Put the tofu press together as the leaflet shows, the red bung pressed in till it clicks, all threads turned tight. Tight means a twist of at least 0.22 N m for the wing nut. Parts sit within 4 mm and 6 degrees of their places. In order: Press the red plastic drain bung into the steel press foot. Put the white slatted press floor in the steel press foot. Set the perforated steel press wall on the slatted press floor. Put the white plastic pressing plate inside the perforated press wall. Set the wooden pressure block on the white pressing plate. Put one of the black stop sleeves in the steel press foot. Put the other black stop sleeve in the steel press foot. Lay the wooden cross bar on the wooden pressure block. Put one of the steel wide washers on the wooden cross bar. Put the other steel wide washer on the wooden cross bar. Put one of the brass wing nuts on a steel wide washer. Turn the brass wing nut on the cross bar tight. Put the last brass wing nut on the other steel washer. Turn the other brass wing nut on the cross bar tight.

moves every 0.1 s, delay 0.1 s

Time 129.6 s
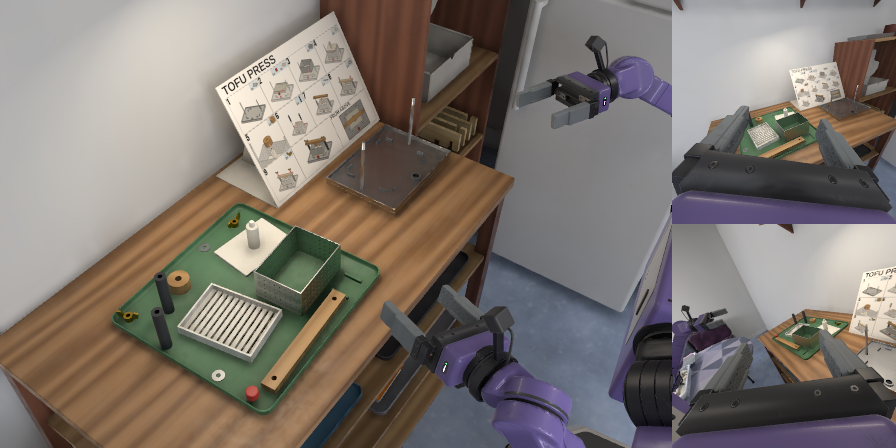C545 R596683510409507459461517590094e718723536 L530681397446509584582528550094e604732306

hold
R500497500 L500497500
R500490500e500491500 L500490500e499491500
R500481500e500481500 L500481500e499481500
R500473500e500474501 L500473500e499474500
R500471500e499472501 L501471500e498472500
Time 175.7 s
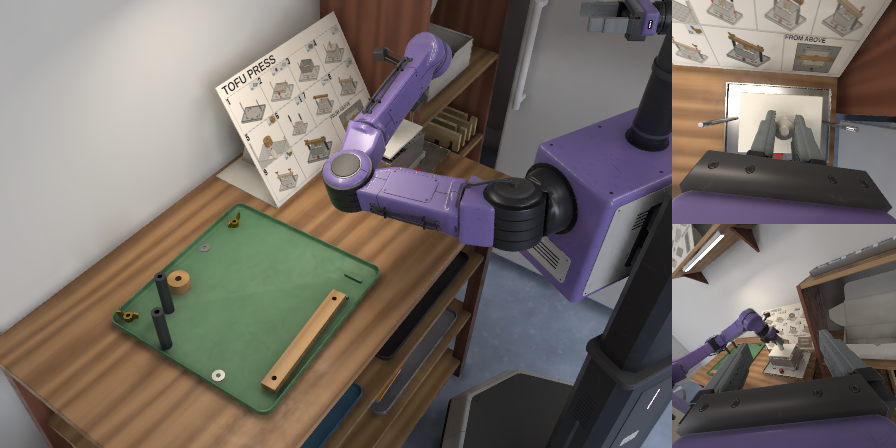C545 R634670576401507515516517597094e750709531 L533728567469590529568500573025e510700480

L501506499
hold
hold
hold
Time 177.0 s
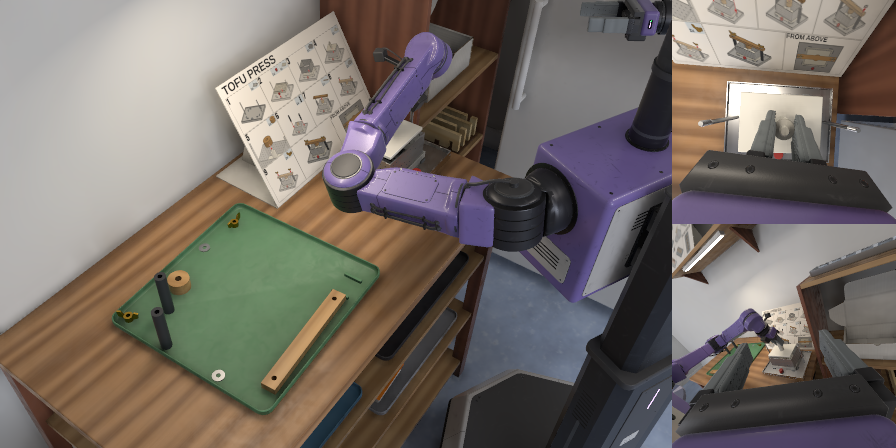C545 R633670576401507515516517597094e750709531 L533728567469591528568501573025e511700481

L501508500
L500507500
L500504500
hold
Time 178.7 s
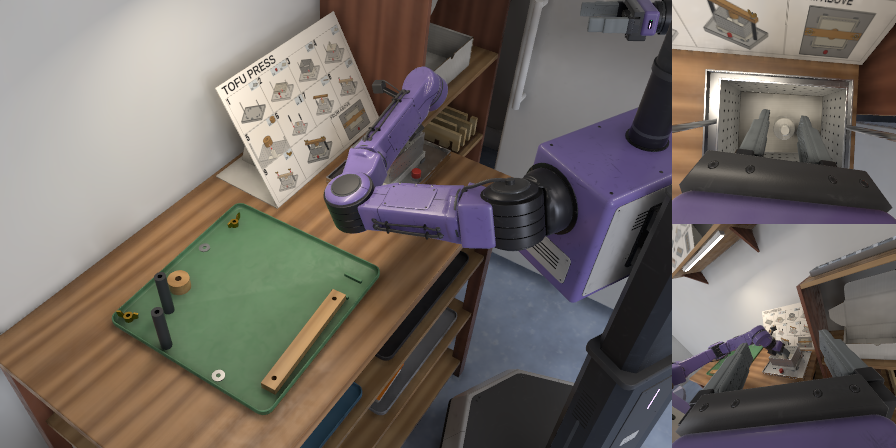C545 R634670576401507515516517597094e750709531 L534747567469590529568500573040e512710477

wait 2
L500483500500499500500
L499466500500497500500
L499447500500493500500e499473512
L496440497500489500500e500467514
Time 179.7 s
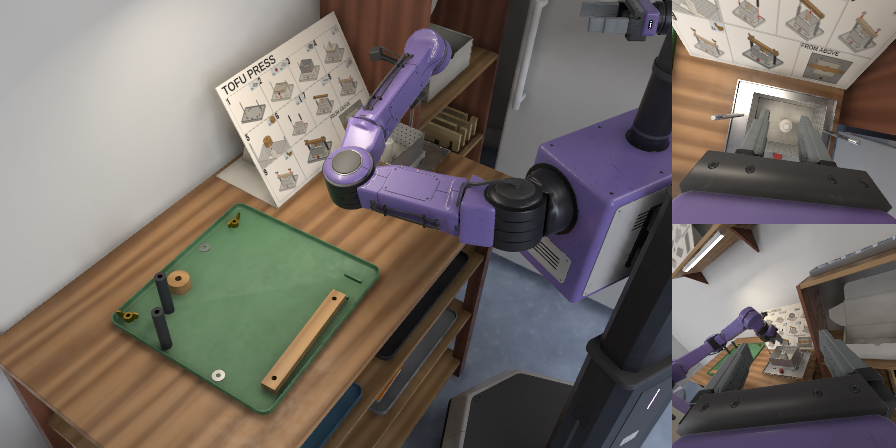C545 R634670576401507515516517597094e750709531 L529724564464590524555500584040e510697480

L440508465499484500500
L439513465499484501520
L440514465500485501500
L440514465500485501500
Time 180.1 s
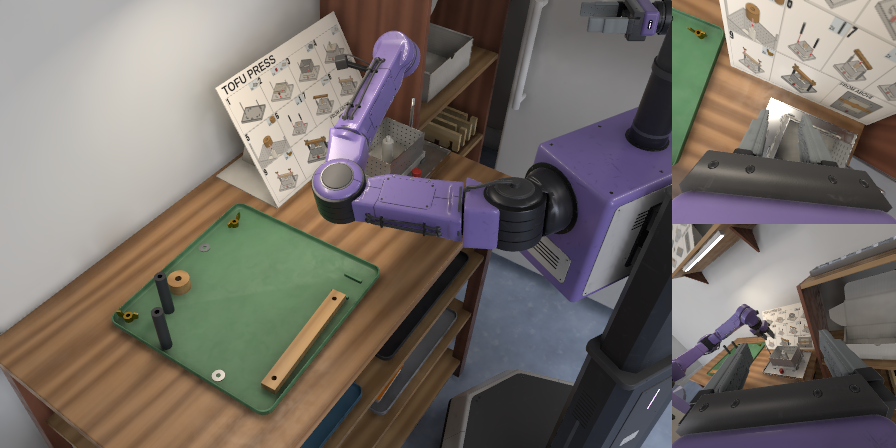C545 R633670575401507515516517597094e750709531 L509724553460590516537500593058e505696468

L441514463500485501500e495506464
L441514461500484501500e497506467
L443514460500484501500
L444513459500484501500
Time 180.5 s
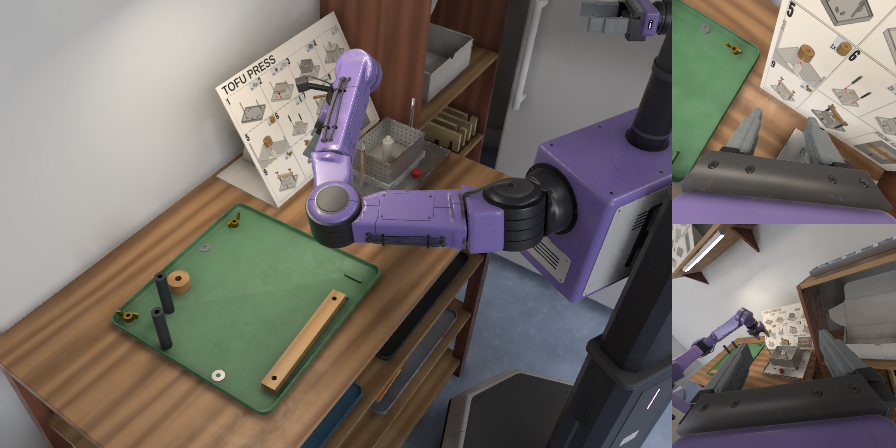C545 R634670576401507515516517597094e750709531 L489729541457590508520500598060e503698455

L446513457500485501500
L447514455500485501500
L448514453500485501500
L449515452500485501500
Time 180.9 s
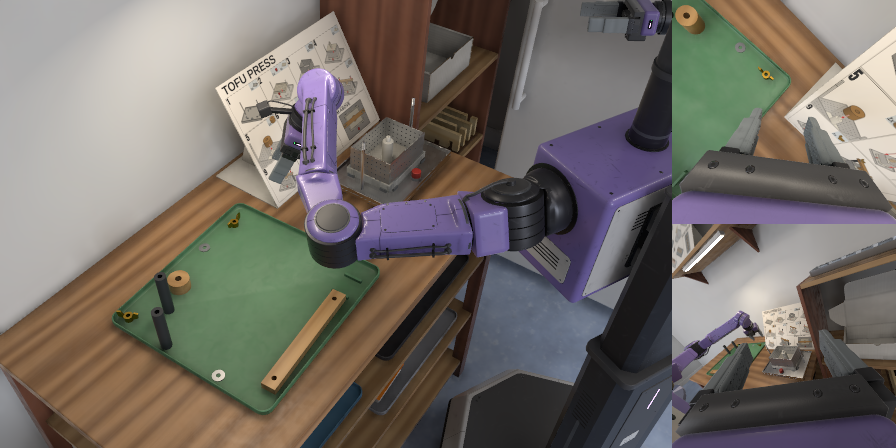C545 R634670576401507515516517597094e750709531 L470734526455589500502500600060e503698444

L451515450500485501500
L453514449500484500500
L456514447500484500500
L457514447500485501500
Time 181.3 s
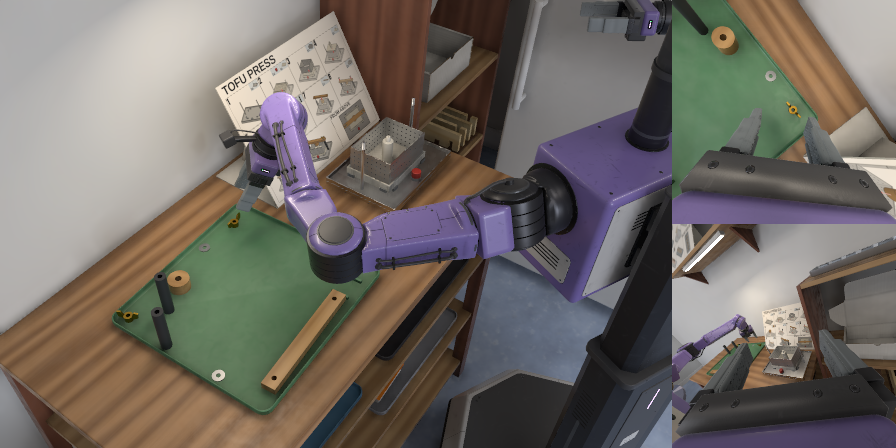C545 R634670576401507515516517597094e750709531 L451739508456589491481500598060e504695433

L458515445500485501500
L459515445500485501500
L459514444500485501500
L460514446500485501500
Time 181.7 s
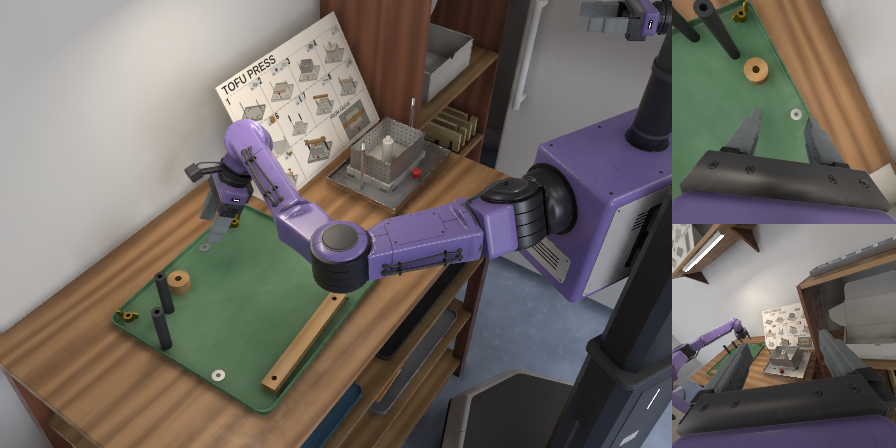C545 R634670576401507515516517597094e750709531 L438744491457589484466500594060e505694429

L464513451500487501500
L471511460500489500500
L482506475
hold
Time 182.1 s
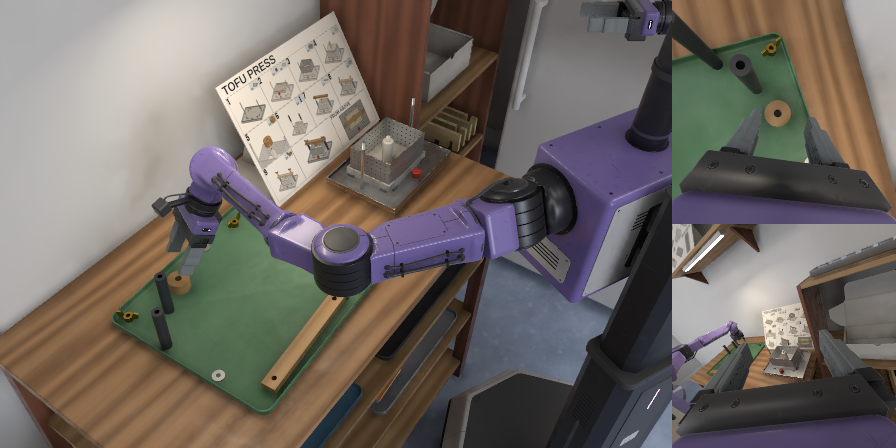C545 R633670575401507515516517597094e750709531 L425749474460589478451500587060e506694427

L498500497
hold
hold
hold
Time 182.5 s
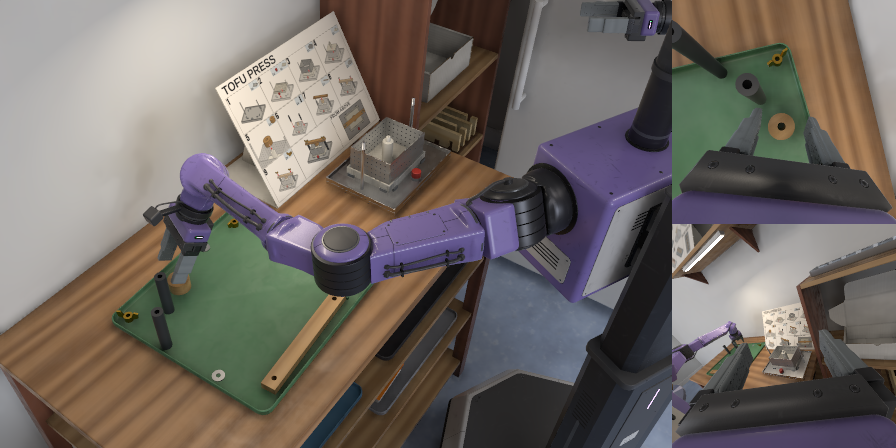C545 R634670576401507515516517597094e750709531 L423749471461589477449500586060e506694427

L500514501
L501526501
L501531501
L500525500
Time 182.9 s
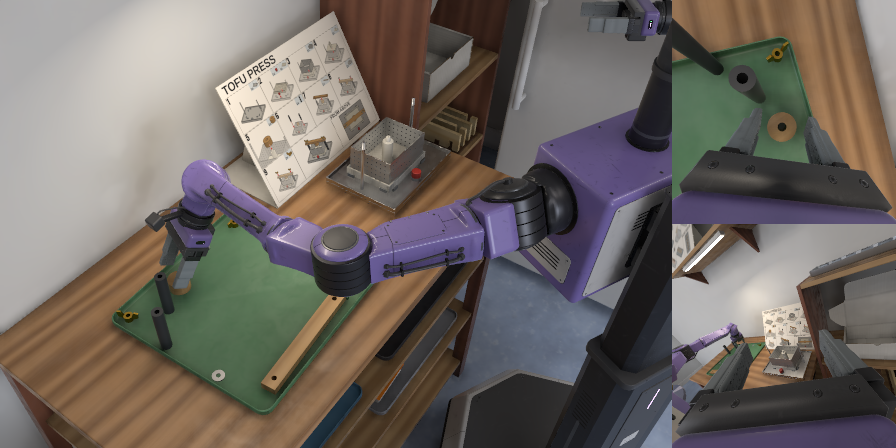C545 R634670576401507515516517597094e750709531 L423754472461589477449500586060e506695428

L501516500
L501507500500500501500
hold
L500500500
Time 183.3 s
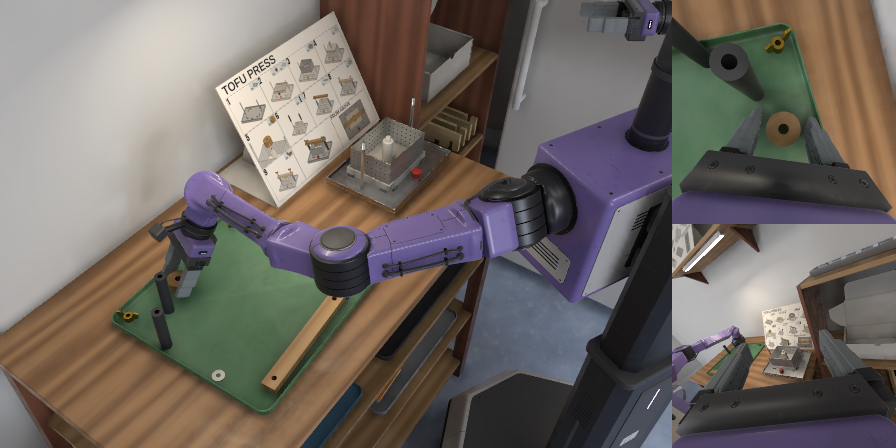C545 R633670576401507515516517597094e750709531 L423760472460589477449500586060e506696428

hold
L500500500500500500460
L500500500500500500460
L500500500500500500460
L500500500500500500490
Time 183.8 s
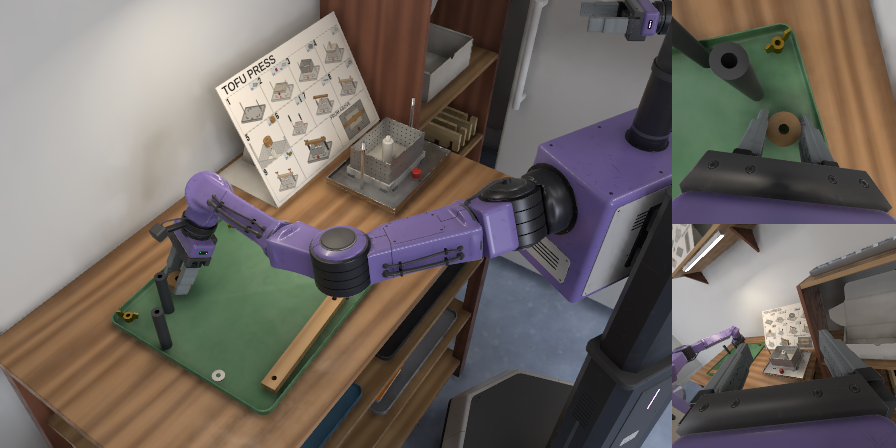C545 R633670576401507515516517597094e750709531 L423760472460589477449500586043e506696428

L500500500500500500490
L500499500500500500490
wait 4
L500484500
L501467501500503500500
L503450505500509500500
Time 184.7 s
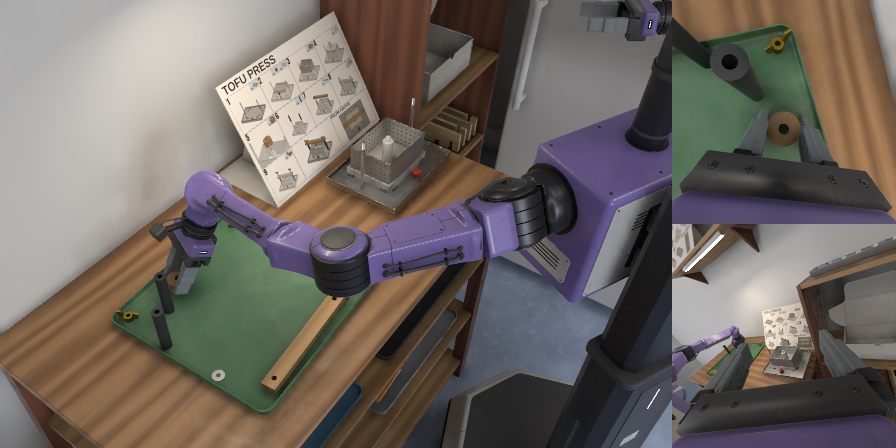C545 R633670576401507515516517597094e750709531 L423757472460589476449500586043e506695427

L508444511500514500500
L518454526500518500500
L528469540500519500500
L536484551499520499500
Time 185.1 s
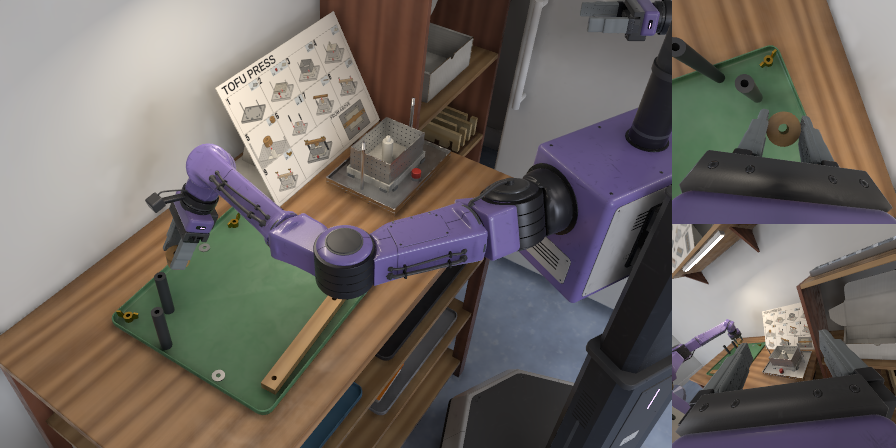C545 R634670575401507515516517597094e750709531 L426742475457589482461499592043e507692424

L540490555500519499500
L541492556500519499500
L542492556500519500500
L543492556500519500500
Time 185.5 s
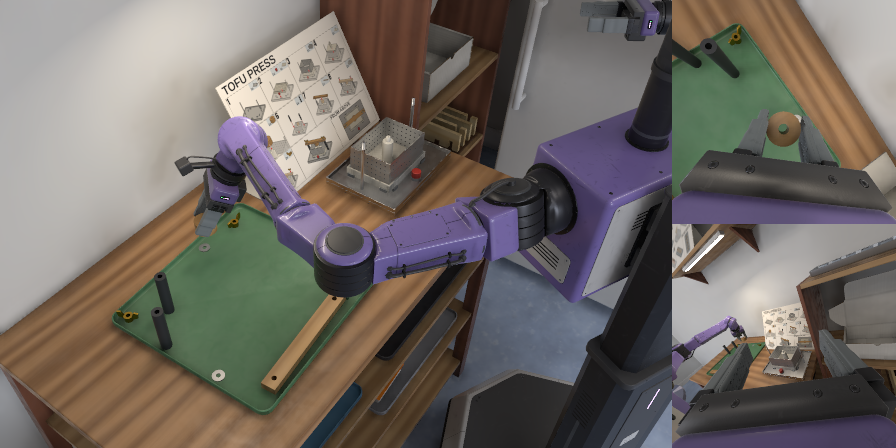C545 R633670576401507515516517597094e750709531 L438737493454589492483500599043e506691425

L544492555500519500500e495507518
L545492554500519500500e496507519
L547492552500519500500e495507522
L549492550500519499500e496507521
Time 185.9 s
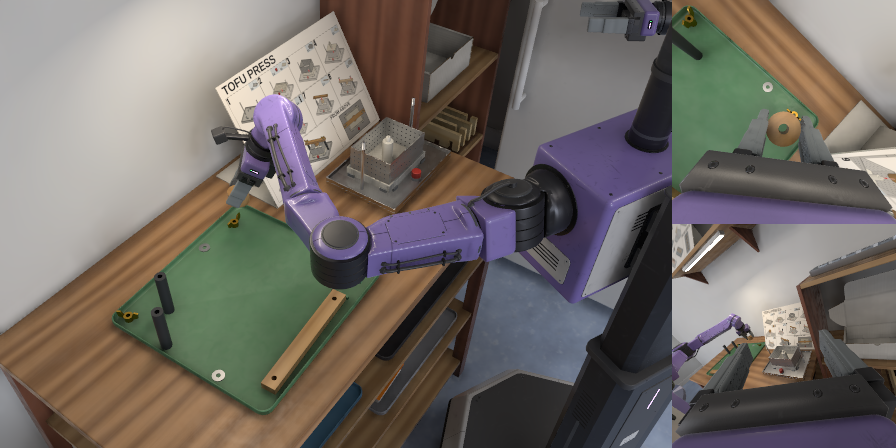C545 R633670576401507515516517597094e750710531 L453734512453588502506500600043e505693431

L551493548500519499500
L552493546501519499500
L554493545501519500500
L556492543500519500500
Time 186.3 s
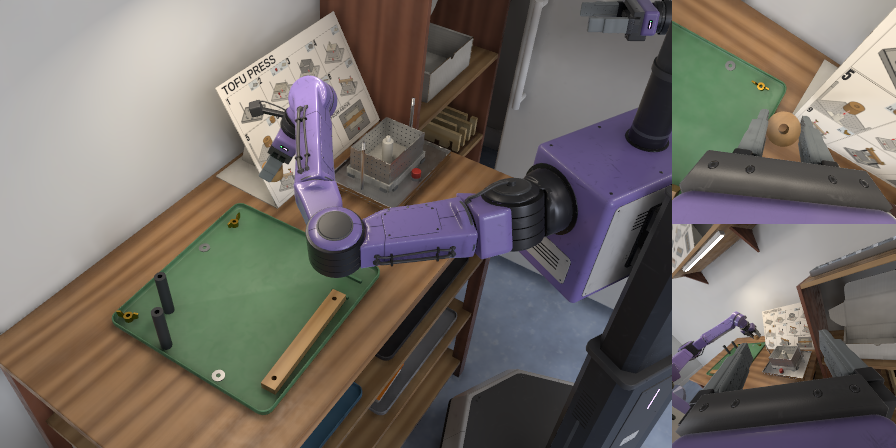C545 R633670576401507515516517597094e750709531 L471731528456589513528500596043e503695439

L557492541500519500500
L558492538500519500500
L559493537500519500500e501505532
L560493536500519500500
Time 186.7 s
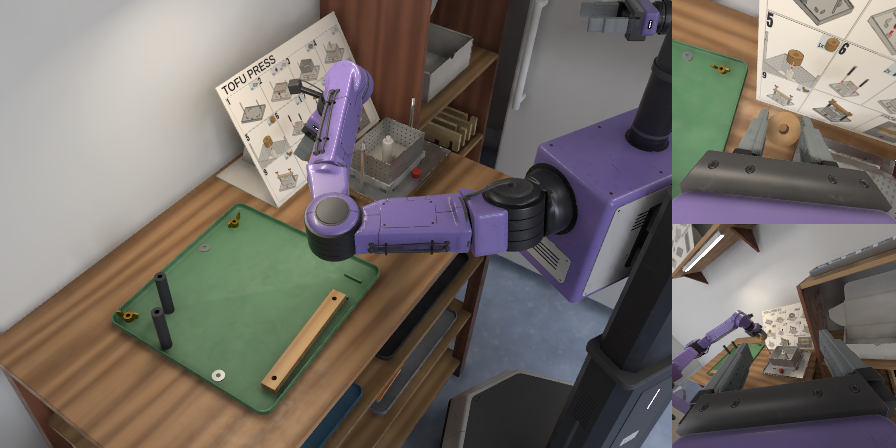C545 R634670576401507515516517597094e750709531 L490729543459589522549500587043e503696448

L561493535500519499500
L562493535500519499500
L562493534500519499500
L561496534501519500500
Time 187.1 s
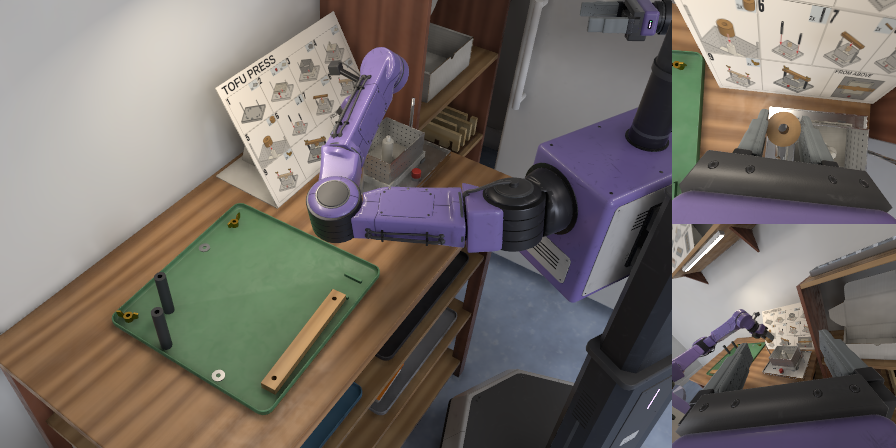C545 R633670576401507515516517597094e750709531 L511726555466589531567500574043e504697460

L558501532501518500500e511506537
L544514525501513500500
L527524515500508499500
L512523507500504499500
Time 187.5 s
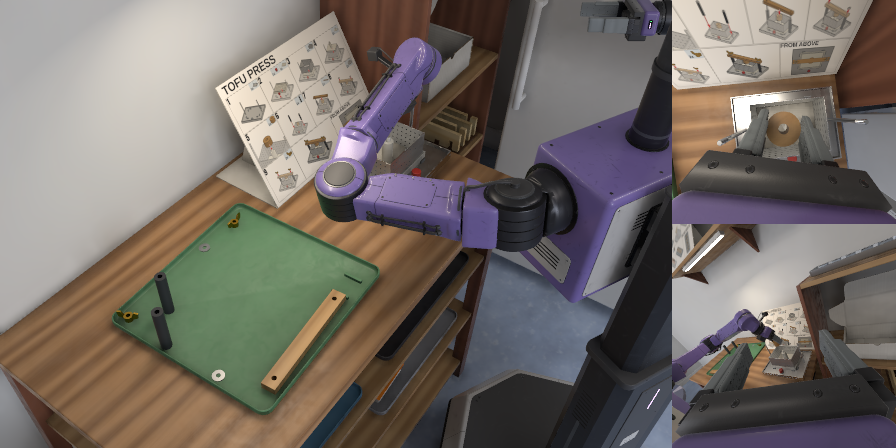C545 R634670576401507515516517597094e750709531 L531727566472589537581500559043e507698473

hold
hold
hold
hold
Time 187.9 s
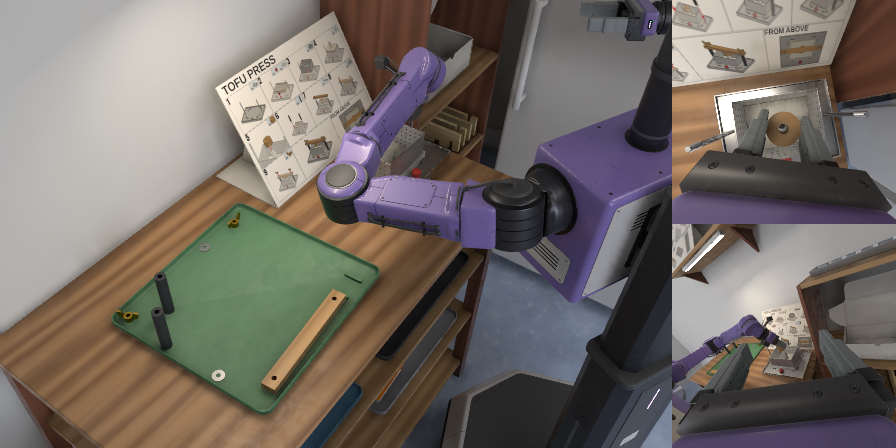C545 R633670576401507515516517597094e750709531 L534733567474589538583500556043e508701474

hold
L500505499500500501500
L500510499
L500513499
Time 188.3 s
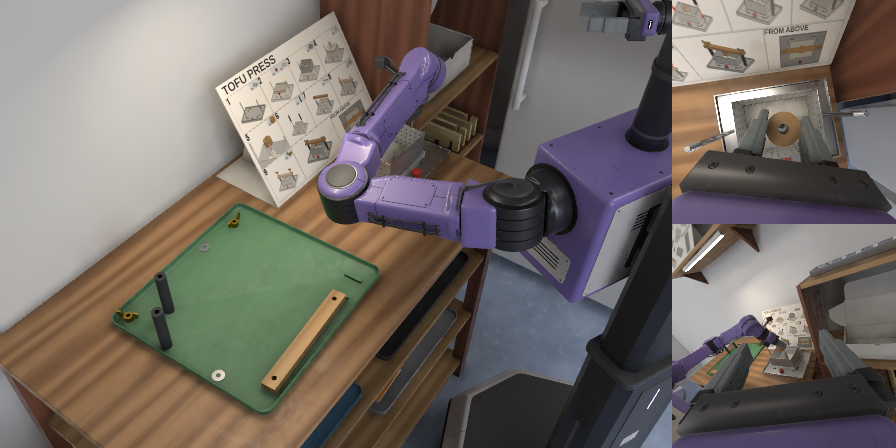C545 R633670576401507515516517597094e750709531 L534733567474589538583500556043e508702474

L500512500
L500511500501500500500
L500510500
L500508499
